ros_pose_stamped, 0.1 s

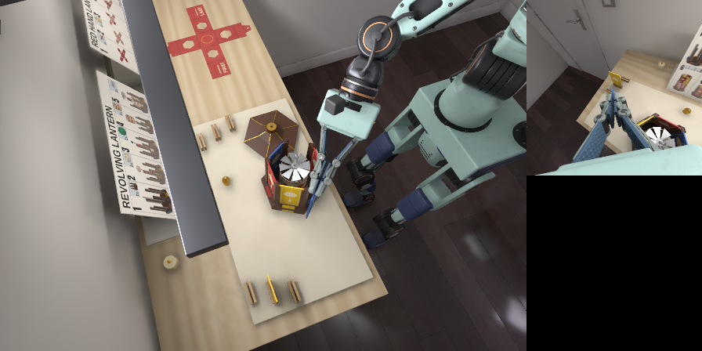R 519 109 308, 51 49 -70, 68 -73 -2, 2. Base. Camera 692 307 893, -12 -40 -91, -94 34 -3
pose: {position: {x: 0.5186, y: 0.1087, z: 0.3079}, orientation: {x: -0.860, y: -0.333, z: -0.356, w: 0.147}}
gripper: {position: 0.0016}
base: {forward: 0.0000, left: 0.0000, turn_left: 0.000}

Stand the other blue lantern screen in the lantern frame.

pose: {position: {x: 0.4942, y: 0.0705, z: 0.3177}, orientation: {x: -0.884, y: -0.270, z: -0.362, w: 0.123}}
gripper: {position: 0.0004}
base: {forward: 0.0001, left: 0.0000, turn_left: 0.000}
